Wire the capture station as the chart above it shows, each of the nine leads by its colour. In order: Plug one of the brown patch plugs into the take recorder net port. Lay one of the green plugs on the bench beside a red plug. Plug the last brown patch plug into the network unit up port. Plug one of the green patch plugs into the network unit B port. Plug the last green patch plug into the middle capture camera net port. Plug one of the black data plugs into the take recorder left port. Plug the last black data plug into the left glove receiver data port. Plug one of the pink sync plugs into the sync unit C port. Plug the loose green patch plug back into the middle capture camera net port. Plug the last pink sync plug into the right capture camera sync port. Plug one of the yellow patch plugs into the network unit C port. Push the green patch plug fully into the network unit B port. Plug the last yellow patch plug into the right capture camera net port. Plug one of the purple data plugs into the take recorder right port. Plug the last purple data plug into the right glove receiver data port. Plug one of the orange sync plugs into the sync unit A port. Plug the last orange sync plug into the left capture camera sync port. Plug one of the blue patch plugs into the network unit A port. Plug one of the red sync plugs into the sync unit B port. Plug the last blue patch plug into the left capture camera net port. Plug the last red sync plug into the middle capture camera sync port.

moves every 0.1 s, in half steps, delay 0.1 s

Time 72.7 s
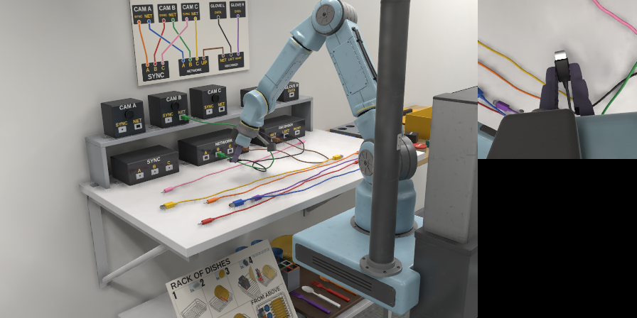C518 R492621617458591506513500599014e561516592

R605478514498522498500
R605474522498522498500
R598474532500522500500
R593472545500526500500
R596466558502534504500
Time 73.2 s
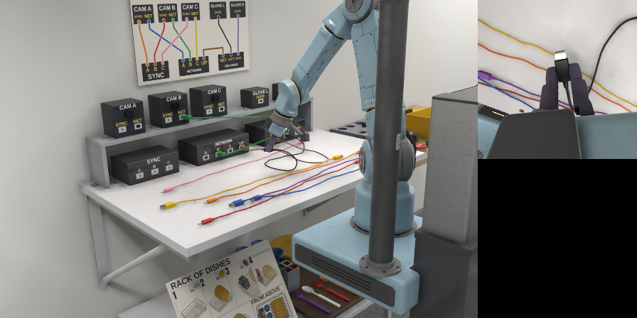C518 R519615623462592511531501595014e581508584

R578460571502530502500
R557466589500528500500
R544466596500526500500
R530466600500524500500
R516468605500522498500
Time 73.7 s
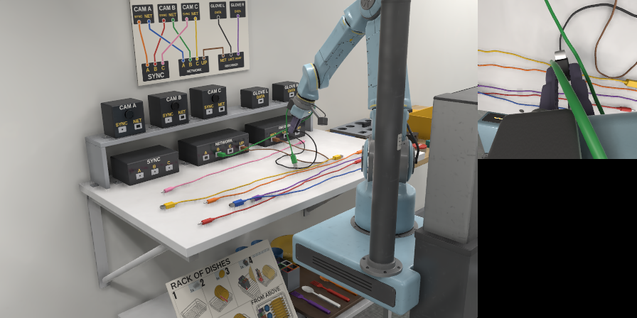C518 R538605645465591523556500583014e590506580

R508468608502522498500
R502468606502522500500
R496470608502520500500
R490472609502518500500
R482476607502518498500
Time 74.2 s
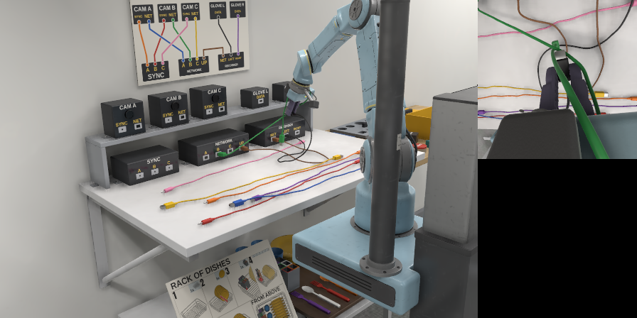C518 R538597674470591529570501571014e586512592

R472480602502514498500
R458486603504510500500
R452492597504508500500
R451494585
R458494569
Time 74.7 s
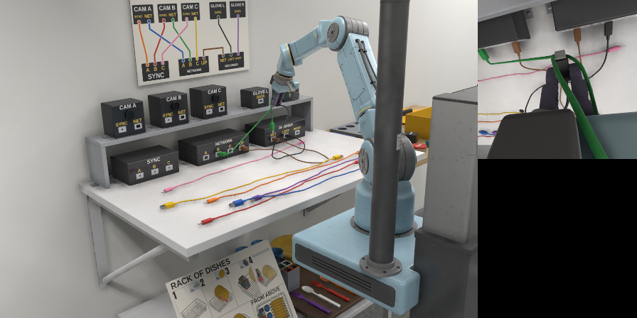C518 R526594700472591530576502565014e575528610

R469496552
R484496535
R499494518
hold
hold
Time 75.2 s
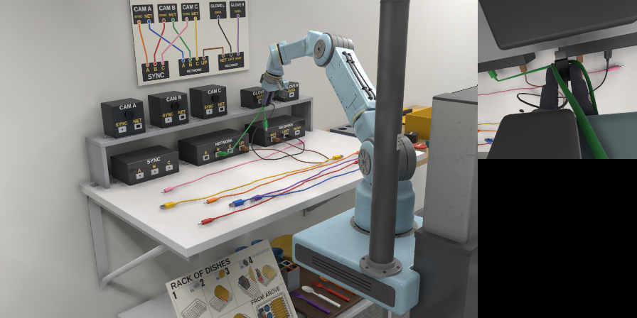C518 R519594708472591530576502564014e566540619

hold
hold
hold
hold
R507494490
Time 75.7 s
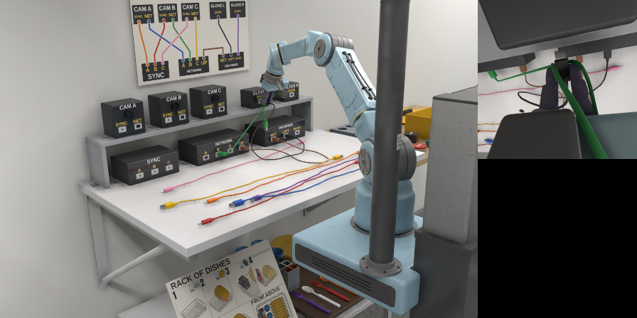C518 R519594708472591530576502564014e566540619

R504494470
R499492452
R492496438
R490498430
R488498431
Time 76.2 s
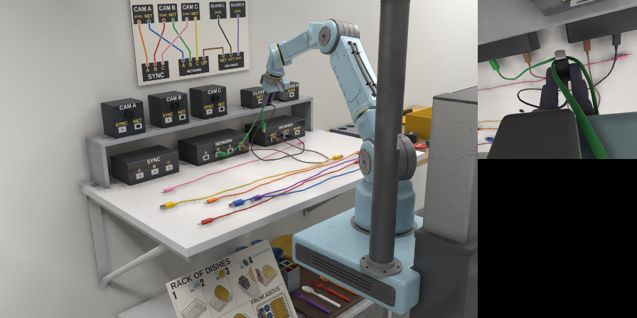C518 R519593697473591533577500564014e568530611

R484500429
R482500429498500500500
R478498425496498502500
R470498426494498504500
R463500424492498506500
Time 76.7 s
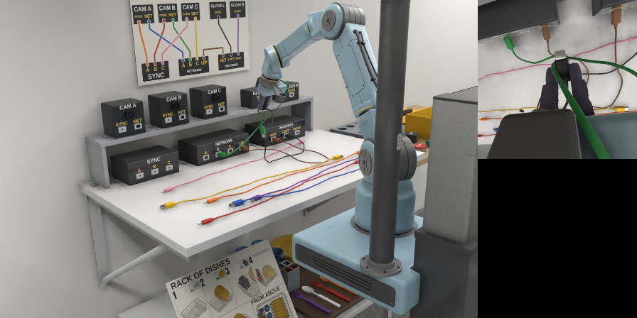C518 R513593677471591531577502564014e568519598

R457500424492496508500
R453498425492496508500
R451500423490496509500e501486478
R449500423490496509500
R451500425491496511500
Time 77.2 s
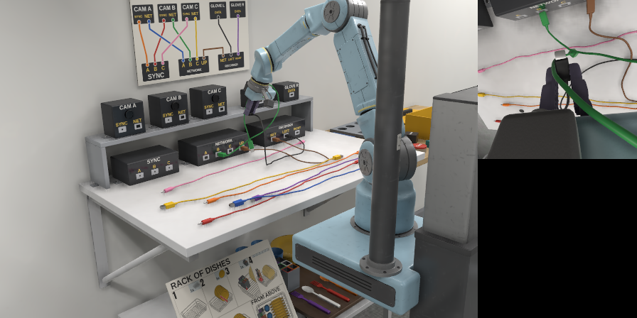C518 R500593656464590523574513566014e568513590

R451498425491496511500
R456498432492496508500
R465500448494496506500
R476500465496498504500
R489500481
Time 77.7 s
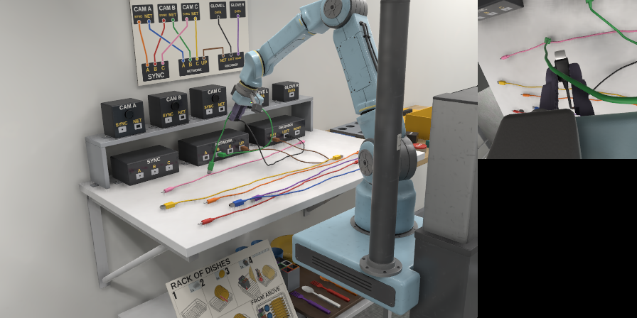C518 R489593639456588516570523567014e566510585

hold
hold
hold
hold
hold
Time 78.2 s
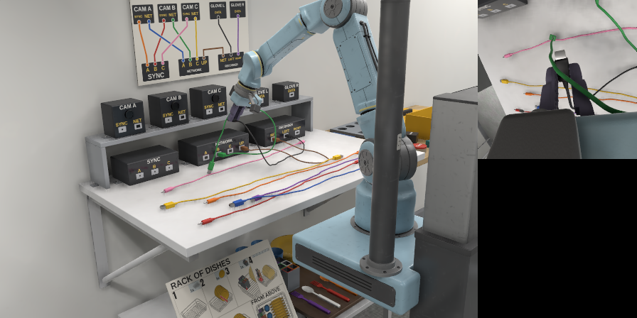C518 R488593638455588516570524567014e566510584

hold
hold
hold
hold
R509504487
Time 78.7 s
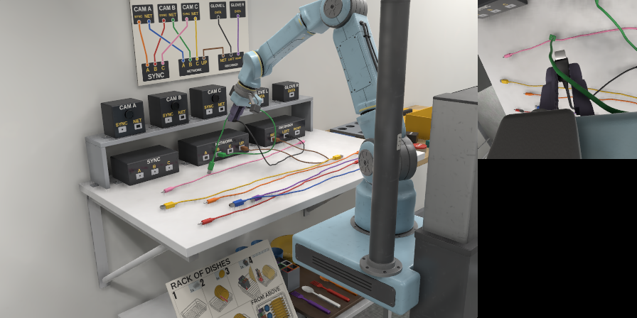C518 R488593638455588516570524567014e566510584

R520508473500502500500
R530510462502502498500
R534512458502502498500
R535514456502502498500
R537514456502504496500
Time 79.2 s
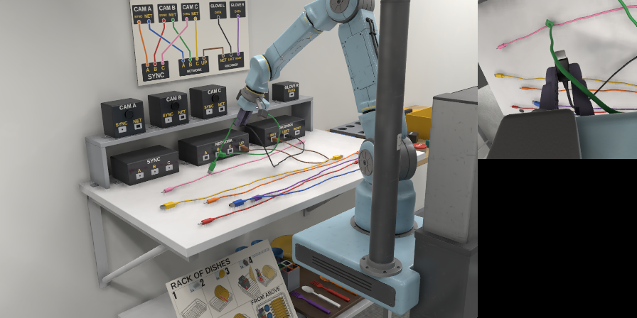C518 R494596629456588517572522566014e569506578

R537514456504504496500
R537516456504502496500
R538518458502502496500
R540518458502502496500
R542518459504502496500
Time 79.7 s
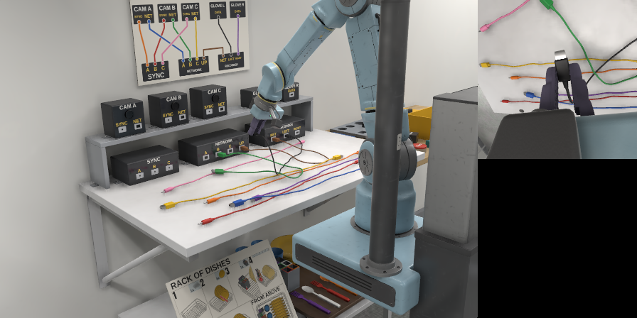C518 R505600617460589521574518564014e572502567

R542518459504502496500
R534516466502502496500
R527512474502502498500
R513506487502502498500
hold
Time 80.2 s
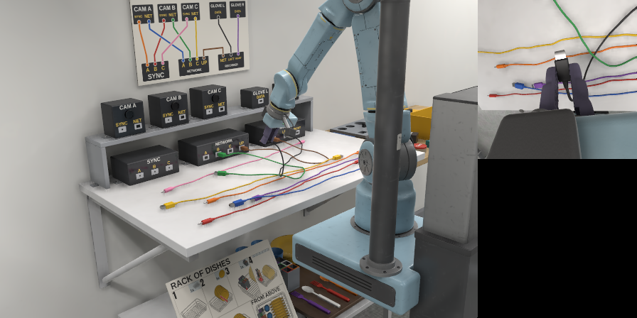C518 R514604608463590524576514563014e575500559

R500500500
hold
R504498500
R518494499
R538486498502500498500
